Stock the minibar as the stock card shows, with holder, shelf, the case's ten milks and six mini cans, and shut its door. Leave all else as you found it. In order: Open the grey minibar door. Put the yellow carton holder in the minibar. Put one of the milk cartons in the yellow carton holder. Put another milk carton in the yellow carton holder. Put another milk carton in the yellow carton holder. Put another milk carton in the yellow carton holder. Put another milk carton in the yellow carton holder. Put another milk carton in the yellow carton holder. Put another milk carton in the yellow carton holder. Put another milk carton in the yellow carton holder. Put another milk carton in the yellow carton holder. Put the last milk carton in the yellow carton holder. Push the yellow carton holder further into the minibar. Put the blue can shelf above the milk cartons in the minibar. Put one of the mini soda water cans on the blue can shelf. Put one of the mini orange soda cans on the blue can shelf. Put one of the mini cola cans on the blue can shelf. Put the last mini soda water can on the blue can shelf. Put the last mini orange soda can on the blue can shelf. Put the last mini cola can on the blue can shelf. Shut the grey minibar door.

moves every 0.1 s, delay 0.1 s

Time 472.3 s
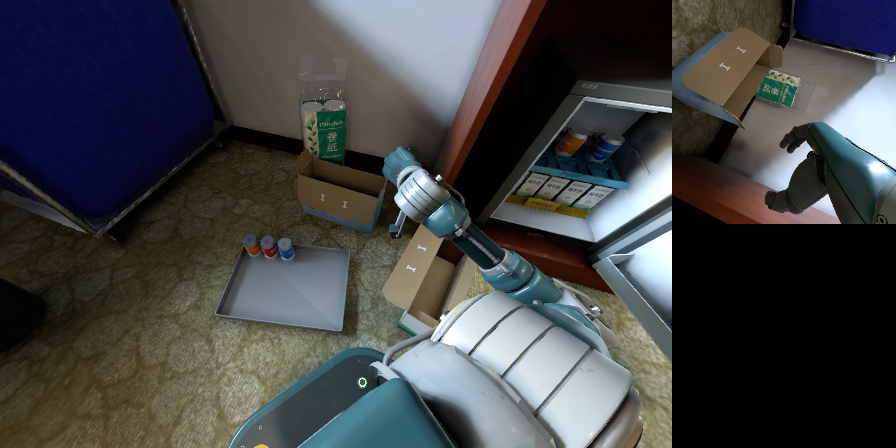C553 R547603372564544563429501571064t514507624i524586626m506587626r490540566l479539560e597608275 E468552

B526560541
B525556539
B523551536
B520546532
B518540527
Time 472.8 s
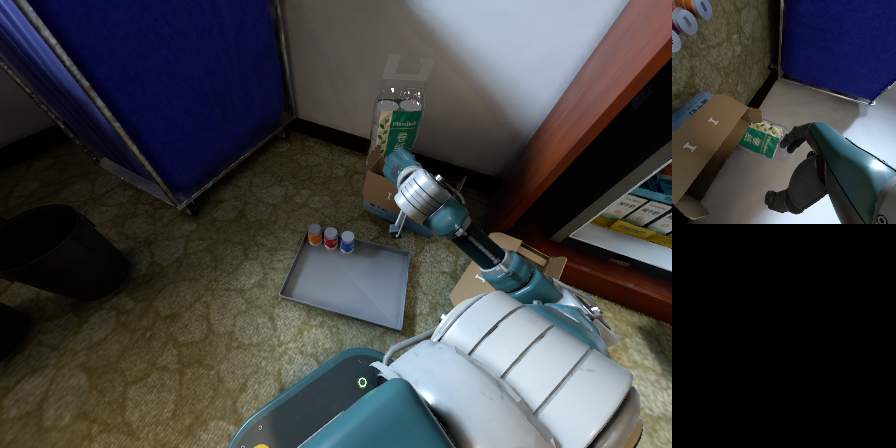C553 R547603372564544563429501571064t514507624i524586626m506587626r490540566l479539560e596608275 E468552

B515533523
B512526518
B508518513
B505510507
hold
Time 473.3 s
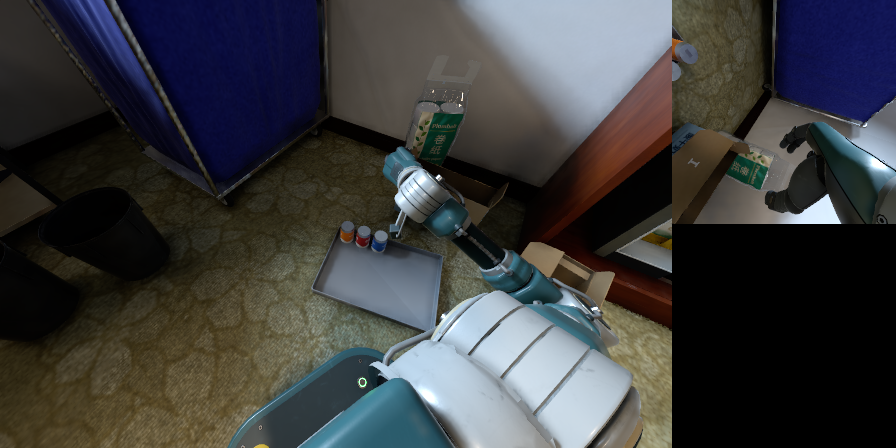C553 R547603372564544563429501571064t514507624i524586626m506587626r490540566l479539560e594608276 E468552

hold
hold
hold
hold
R497523503500513502500
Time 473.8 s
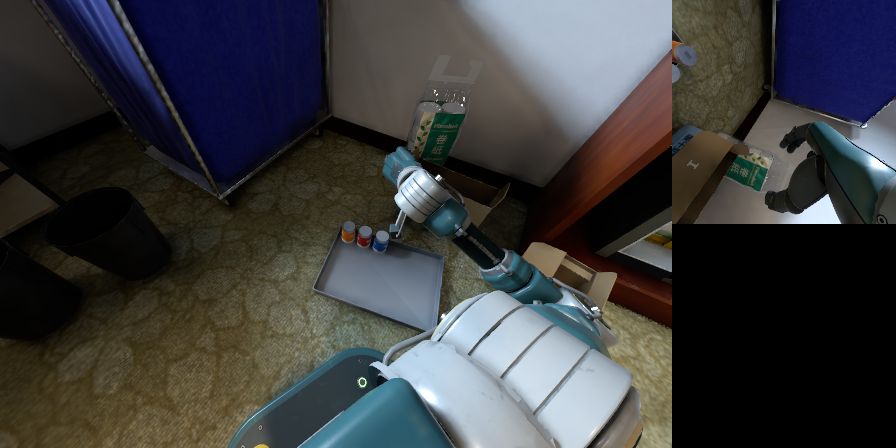C553 R547603372564544563429501571064t514507624i524586626m506587626r490540566l479539560e593608276 E468552

R493546507499526504500i500501500
R489554509500530504500
R489553508500530504500t501499500m500501500
R490553508500531504500
R490553509500531504500i500501500
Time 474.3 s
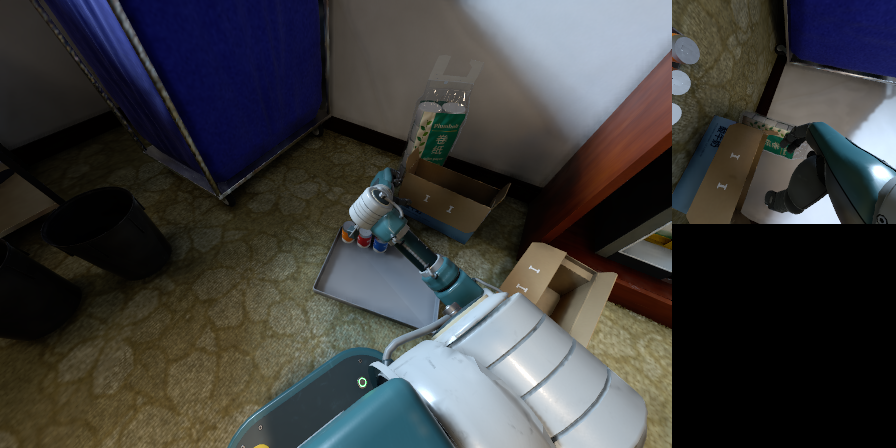C553 R544628374583550527470499595065t515507624i524587626m506587626r490540566l479539560e572623282 E468552

R491553509500530504500t500499500
R492553508500530505500m500501500
R493553508500530505500
R494550508499528504500
R496531505500517503500
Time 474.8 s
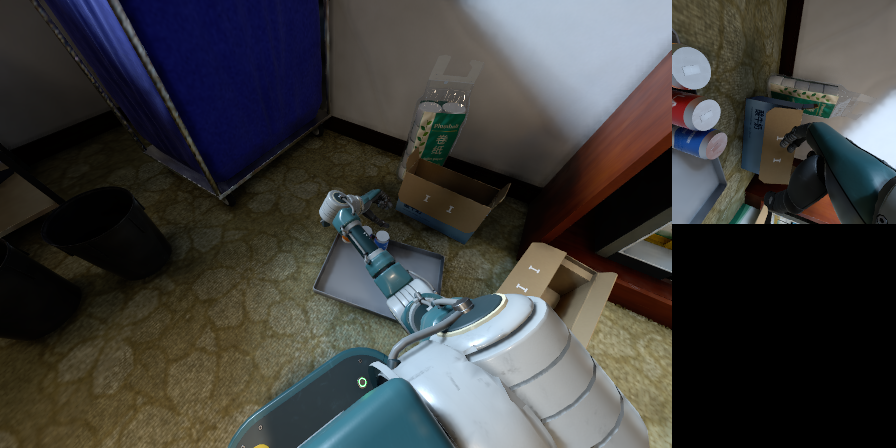C553 R540657377580556478527499596067t515506624i524588626m506588626r490540566l479539560e540630291 E468552

hold
hold
R501500499500500500500
hold
R500499500
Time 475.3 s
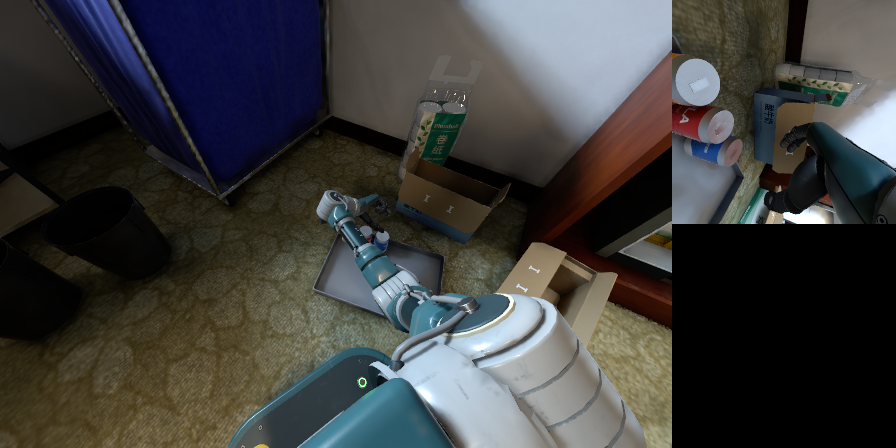C553 R539663377576557470537500593067t515506624i524588626m506588626r490540566l479539560e532629295 E468552

R500501500
R502516500
R505531500
R506537500
R506535500
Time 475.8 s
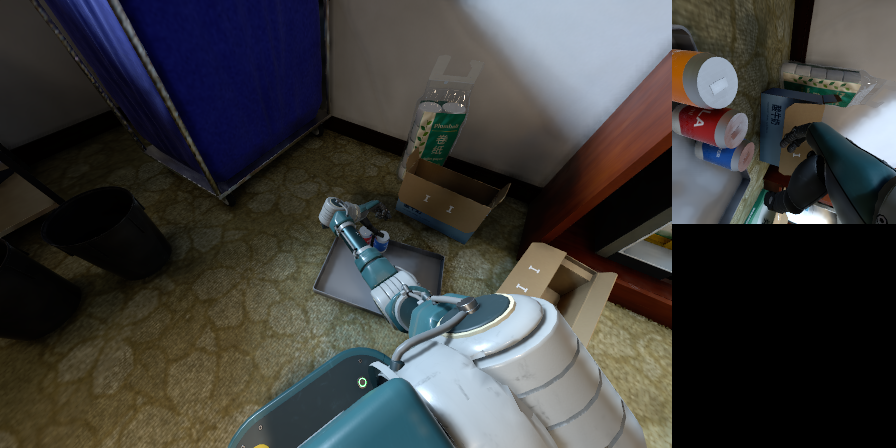C553 R541672377577557470537500593067t515506624i524588626m506588626r490540566l479539560e531629295 E468552

R504531500
R502528500
R500525500
R500521500
R500512500500501501500
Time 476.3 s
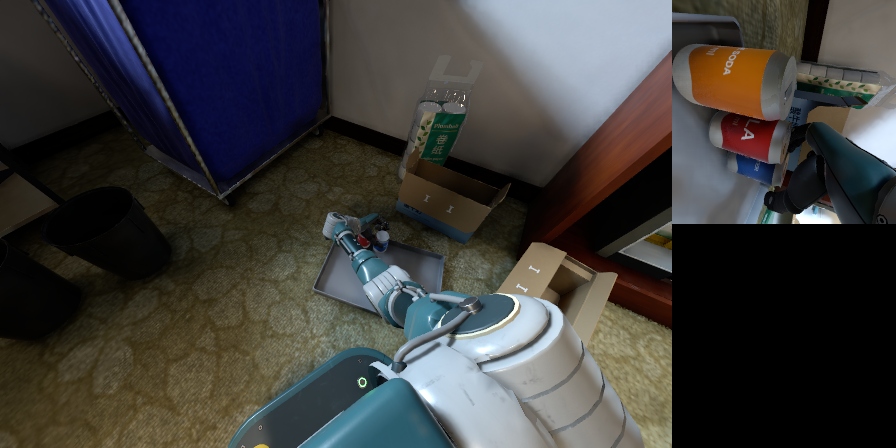C553 R542688377577557470536500593067t515506624i524588626m506588626r490540566l479539560e527627298 E468552

hold
hold
Rt500503500i500498500m500497500
Rt500508500i500493500m500492500
Rt500512500i500489500m500488500
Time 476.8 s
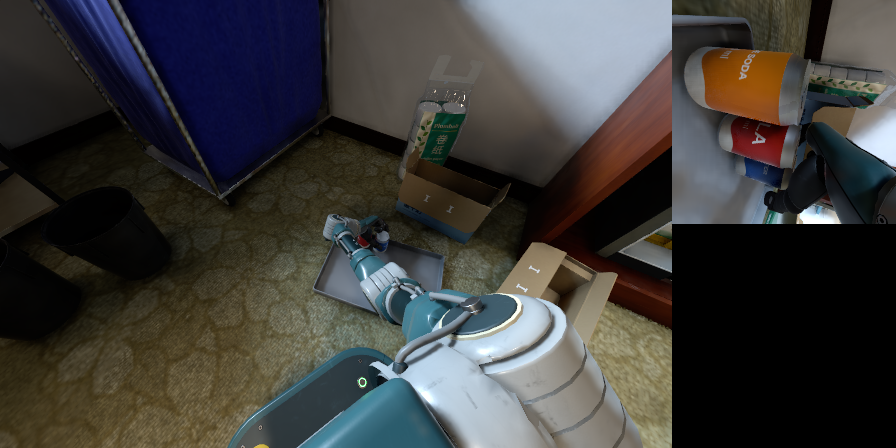C553 R542690377576557469537501593065t515507624i524587626m506587626r490540566l479539560e525626299 E468552

Rt500503500i500499500m500498500
Rt501515498i499494499m500493498r500500498l500500498
Rt502528494i499488498m500489496r500500497
Rt503538489i499481497m499482495l500500497
Rr500500497
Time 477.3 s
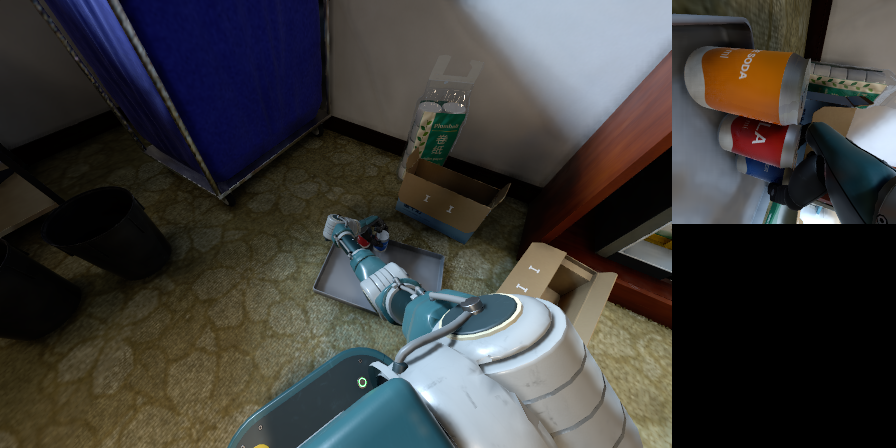C553 R542690377576557469537501593046t515518624i523580625m506578624r490540564l479539558e526626299 E468552

Rt503535489i498478496m499481495r500500497l501500498
Rt503532491i498481497m500483496l501501498
Rt502526494i499484498m500486497r500500497l501501498
Rt501520496i499488499m500490498l500500498
R500497500t501515497i500491499m500493498r500500497l500500498
R500485500t500511498i500493499m500495499l500500498
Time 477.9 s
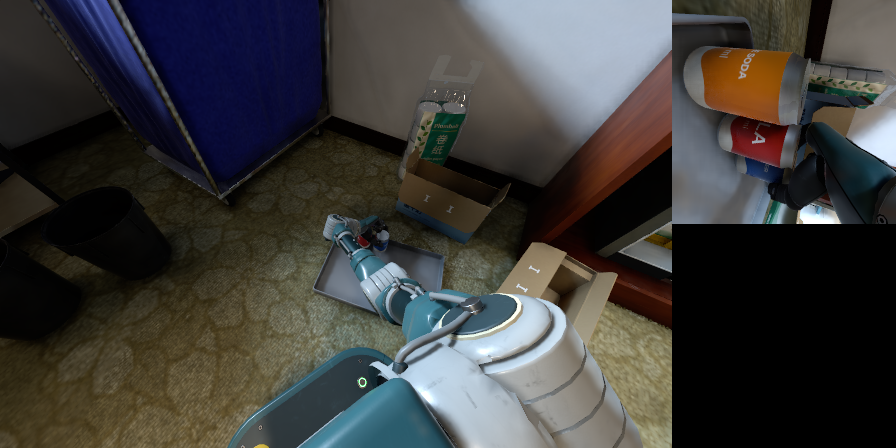C553 R542690377576557469537500593045t515518624i524579625m506577625r491540560l479540554e526626299 E468552

R500474499t500508499i500495499m500497499r499501498l500501498
R500479499t500507499
R500492499t500512498i499493499m500495499l500501499
Rt501518497i499491499m500493499r500501499
Rt501521496i498489499m500491498l500501499
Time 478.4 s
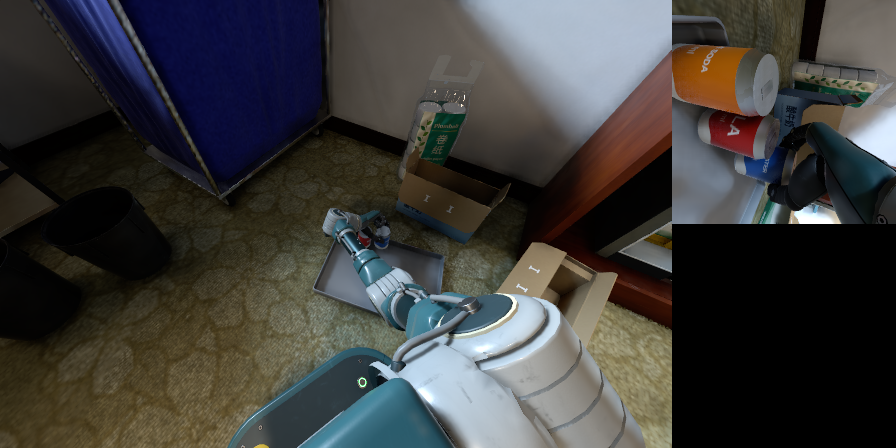C553 R542683377576558469537501593046t515517624i524579625m506577625r490541557l479541552e529628297 E468552

Rt501521496r500501499
Rt501520496r500501499
R500499501t501519496m500492498
R500499502t501518497i499490499r500501499
Rt501517497
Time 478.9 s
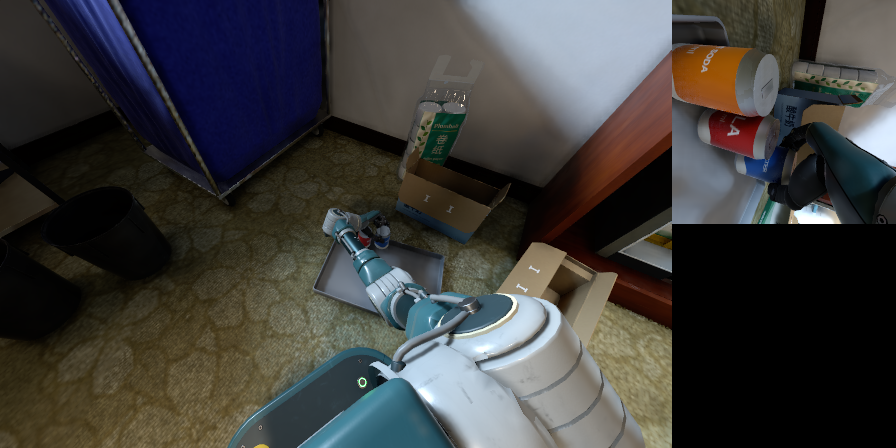C553 R542683377576557469537501593045t515518624i523579625m506577625r490542556l478542551e529628297 E468552

hold
Rm500493499
Rt500516497i499491499
R500484500
R500457500t500515498e515503496
